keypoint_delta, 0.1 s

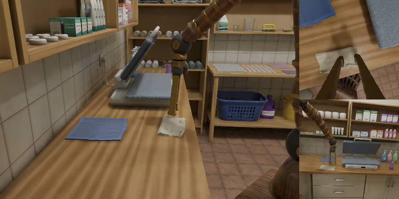R 119 452 1183, -7 100 1, 24 0 97, 46. Camera 1415, 0 32 95, 100 0 0

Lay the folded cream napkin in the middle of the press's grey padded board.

R504509498490499503490499503
